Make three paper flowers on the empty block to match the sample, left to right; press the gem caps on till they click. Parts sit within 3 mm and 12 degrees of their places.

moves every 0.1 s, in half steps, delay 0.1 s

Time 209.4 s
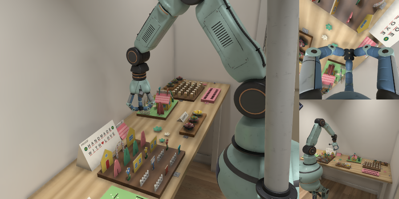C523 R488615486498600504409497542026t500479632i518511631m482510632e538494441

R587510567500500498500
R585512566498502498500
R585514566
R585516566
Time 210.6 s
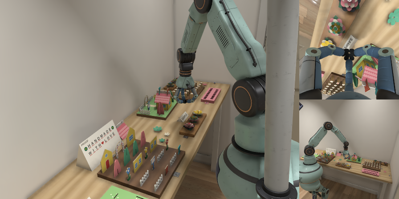C523 R544629528499600500410499544026t500479632i518511631m482510632e556502468

R569540554
R558536545
R543526533
R527518521
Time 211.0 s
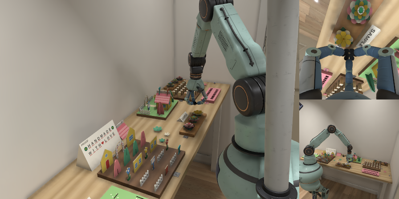C523 R559637539500600500410500544026t500479632i518511631m482510632e562510479

R513508510
hold
R500500500
hold
R500500498
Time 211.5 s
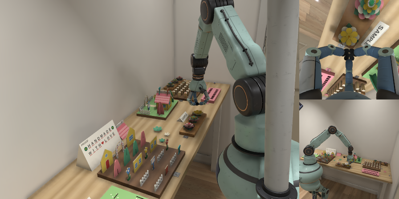C523 R561639541500600500410500544026t500479632i518511631m482510632e564512481

R500502488500502500500
R503506475
R504510469498502500500
R504514469
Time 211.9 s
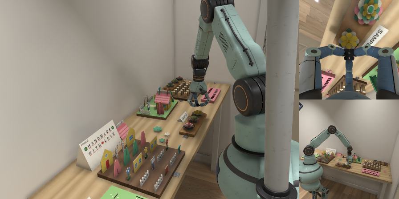C523 R562640537500600500411500545026t500479632i518511631m482510632e564511480

R501516480
R501518490
R499516496
R500514500
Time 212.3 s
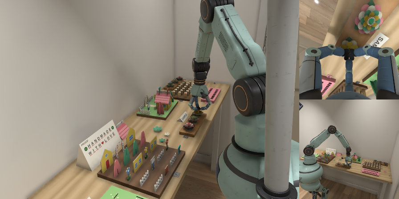C523 R562644533500600500411500546026t500479632i518510631m482510632e564512481

R500514500
R500514500
R500512500
R500510500i499499499m500499500
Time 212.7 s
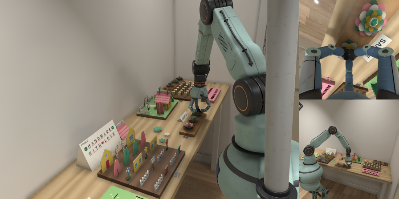C523 R562646533500600500411500546026t500479632i518510631m482510632e563513482

Rt500501500i500499500
Rt500499500i501501500m499501500
Rt500496500i503502500m497502500
hold
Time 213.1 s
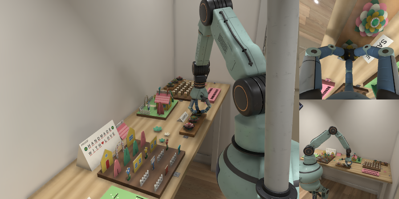C523 R562647533500600500411500546027t500479633i519511631m481511632e563514482

hold
Ri501501501
R500498500m499501500
R500488500
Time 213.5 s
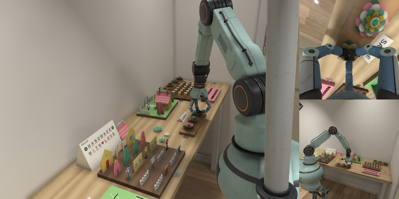C523 R562647533500600500411500546034t500475632i521513632m479512632e563514482

R498478498500502500500t500501500
R488476487502506500500t500503499i498498499m503498499
R474480473502510500500t500502500i498499500m502499500
R454482454502514498500t500502499i498498499m502499499
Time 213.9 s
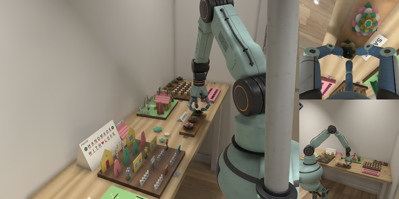C523 R560643531500600501412500548032t500477632i521512632m479512632e563511480

R439484437502520498500t500499501i501500501m499500501
R430486428502524500500t500501499i498499499m502499499
R425490423502524500500
R423494419502524500500t500500501i500500501m500500501
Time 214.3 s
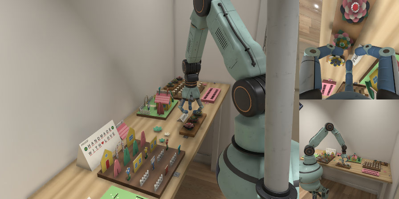C523 R547640518501600502421500561029t500477632i520511632m480511632e556505471

R421496419504526499500t500499501
R421500419504526501500
R423504421502526502500
R425508421502526502500
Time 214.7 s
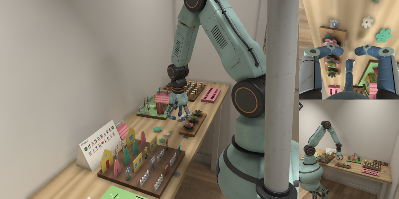C523 R530639500503600505434498575030t500477633i520511633m480511633e546500461

R425512421502526502500
R430516430502522502500
R442520441502520500500
R458518455500516500500
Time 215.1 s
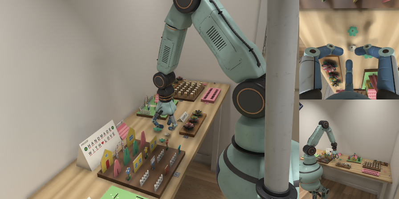C523 R514642484504600508448496585030t500477633i520511633m480511633e536500452

R472514471500510502500
R486508488
hold
hold
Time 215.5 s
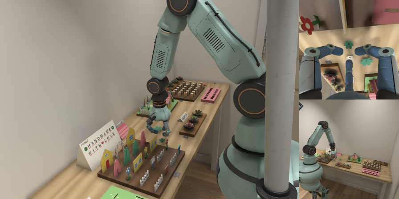C523 R509645479504600508453495588030t500477633i520511633m480511633e531503450

R502500500
hold
R502510500
R502520500
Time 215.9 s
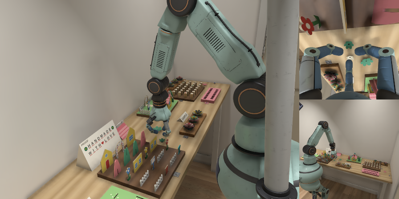C523 R509645479504600508453495588030t500477633i520511633m480511633e531502450

R500532500
R500536500
R500532500
R500526500
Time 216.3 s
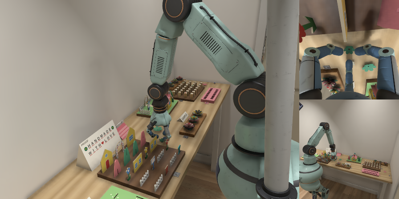C523 R509652479504600508453495588030t500477633i520511633m480511633e528507453

R500518500
R500512500t500506500i494497500m506497500
R500508500t500502500i498499499m502499499
Rt500502499i497498498m503498498
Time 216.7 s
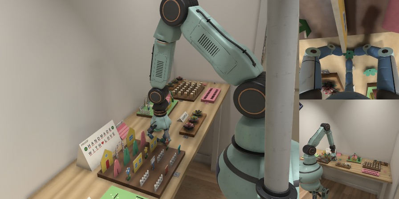C523 R509656479504600508453495588025t500479633i518510633m482510633e526510455

Rt500504500i495497500m505497500
R500500500t500504500i496498500m504498500
Rm504498501
Rt500500499i498499498m502499498
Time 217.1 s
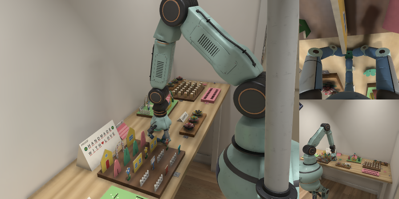C523 R509656479504600508453495588019t500482633i515509633m485509633e525510455

R500500500
R500492500
R502482502
R512476513
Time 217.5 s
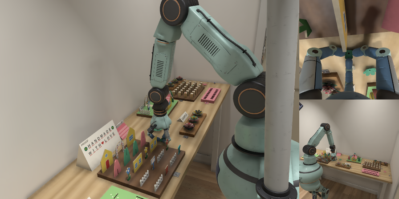C523 R509654479504600508453495588019t500481632i515508632m485508632e526510455

R526476527498500500500
R542474545
R554472562498498500500
R564472570498498500500
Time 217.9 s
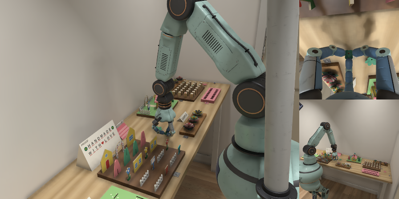C523 R516649486503600507453496588019t500481632i515508632m485508632e532506456

R568474574498498500500
R570476576498496500500
R570478576498496500500
R568480576498498500500
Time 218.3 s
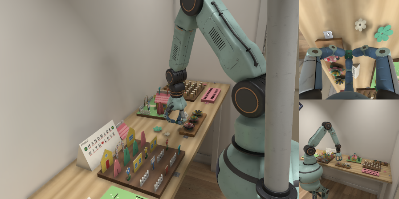C523 R531643502502600504451497587019t500481632i515508632m485508632e543503462

R570484576498498500500
R571486578498498500500
R571488578498498500500
R571490578498498500500
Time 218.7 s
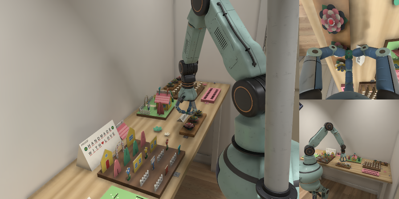C523 R546640519501600502450498587019t500481632i515508632m485508632e554504469

R570494576498498500500
R563500568498498500500
R554502558m503500499
R538502542500498498500
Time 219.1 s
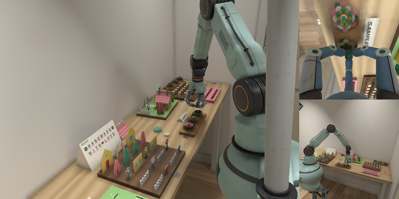C523 R561639534500600500449500586019t500481632i515508632m485508632e563509477

R524502527
R512502513
Rm502500498
R500500500
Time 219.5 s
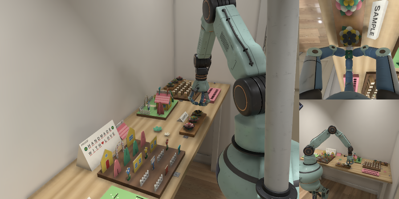C523 R566639539500600500448500585019t500481632i515508632m485508632e566512481

hold
R498500498
R493504489
R487508479500498502500
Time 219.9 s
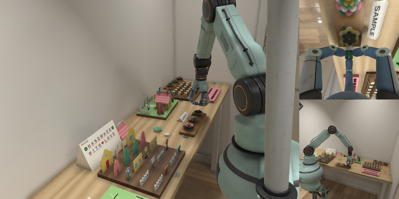C523 R565639539501600500448500585020t500481632i515508632m485509632e566512481

R485512474
R485516476
R490518483
R497516494
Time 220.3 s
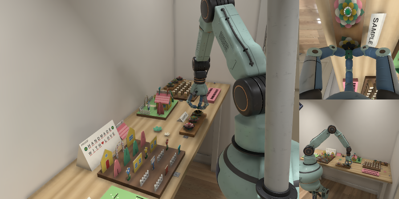C523 R562643534500600500447500585020t500481632i515508632m485509632e564511480

R500516500
R500514500
R500514500
R500512500m502500500
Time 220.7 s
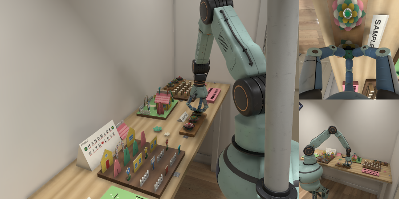C523 R562645534500600500447500585020t500481632i515508632m485509632e563513481

Ri499500500m501500500
R500500500t500499500i501501500m499501500
Rt500497500i503502500m497502500
hold
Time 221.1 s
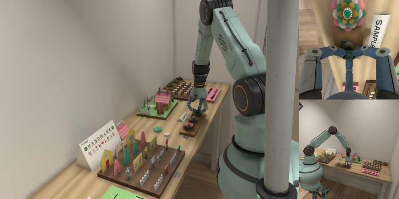C523 R562647534500600500447500585021t500481632i516509632m485509632e563514482

hold
Ri502501500m498501500
R500498500
R500490500t500499501
R500482500500498500500t500505501i496498501m504498501
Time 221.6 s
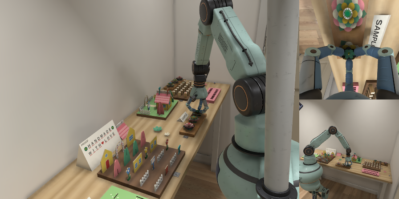C523 R562646534500600500447500585027t500478632i519511632m481511632e563513482

R499476506500488500500m504498501
R500472512500476500500i496498500m504497500
R499474522500470500500t500501499i497499498m502498498
R496478529500468498500t500502499i497498498m503498498
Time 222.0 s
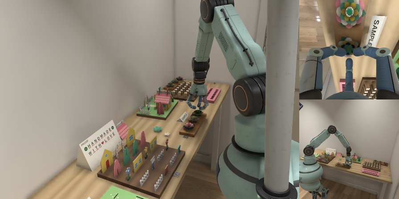C523 R562642535500600500440500580019t500483633i516509633m485509633e564511480

R496486533500468498500t500500499i498499499m501499499
R496494535500468500500t500501499i498499499m502499499
R498502531500472500500t500499500i501501501m499501501
R497506523500478500500t500500501
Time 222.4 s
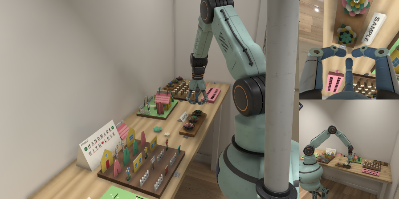C523 R561638542500600500422500563015t500484632i513508631m487508631e564513481

R498504514
Rt500500501i501500501
R500500500500500500500
hold
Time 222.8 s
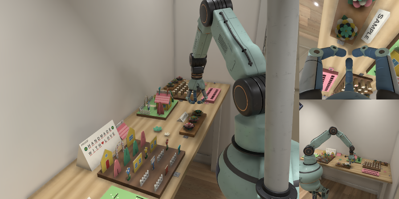C523 R561639545500600500416500555017t500484633i514508633m486508632e564515483

hold
B500498500
B500496500
B500493500
B499490500
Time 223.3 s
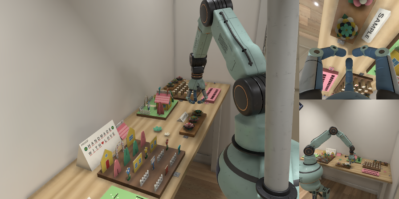C523 R561639546500600500416500555017t500484633i515508633m486508632e564515484

B499487500
B499485500
B499483500
B498480499
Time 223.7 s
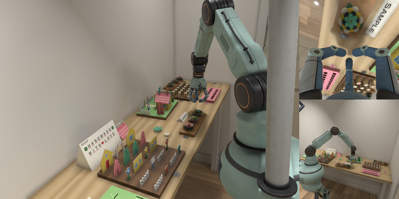C523 R564639551500600500416500555017t500484633i515508633m486508632e567515488

B498477499
B498475500
B499473500
B498471500
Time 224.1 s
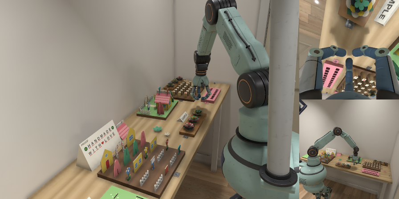C523 R570639560500600500416500555017t500484633i515508633m486508632e572515497

B498469500
B498467500
B498466499
B497464499
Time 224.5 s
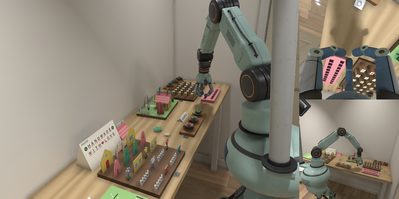C523 R577639572500600500416500555017t500484633i515508633m486508632e579515508

B497463500
B498462500
B498462499
B497461499
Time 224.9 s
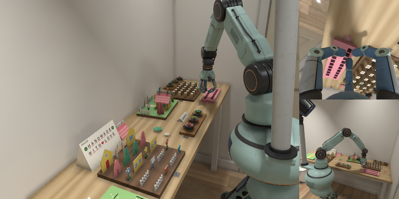C523 R586639586500600500417500555017t500484633i515508633m486508632e587515522

B497461500
B497461500
B498460499
B498461499
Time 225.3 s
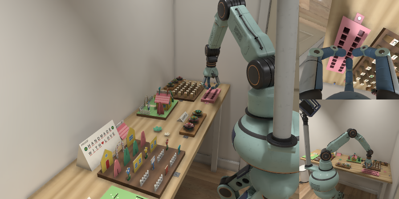C523 R595639601500600500417500555017t500484633i515508633m486508632e596515537

B497462500
B497462500
B498463500
B498464499
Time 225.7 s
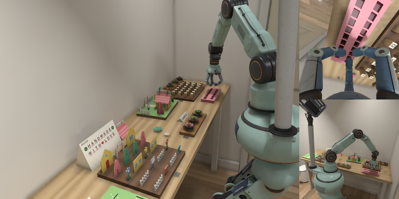C523 R604639615500600500417500555017t500484633i515508633m486508632e605515552

B498465499
B497466500
B497469500
B498470500
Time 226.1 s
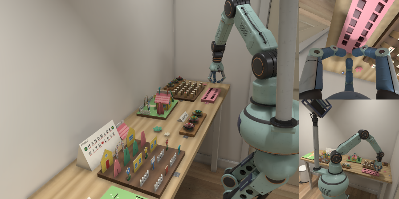C523 R611639628500600500417500555017t500484633i515508633m486508632e613515565

B499472499
B499474500
B498477500
B498479500
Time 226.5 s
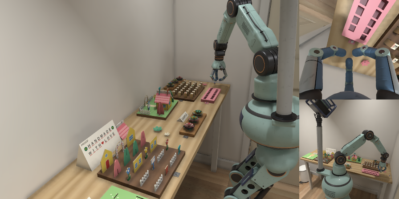C523 R618639639500600500417500555017t500484633i515508633m486508632e620515576

B499481499
B499483500
B499487500
B499490500
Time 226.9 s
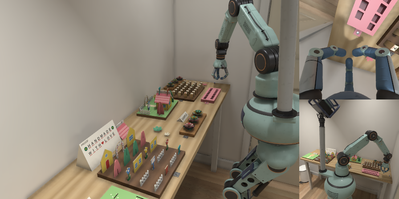C523 R622639646500600500417500555017t500484633i515508633m486508632e624515583

B499492500
B500495500
hold
hold
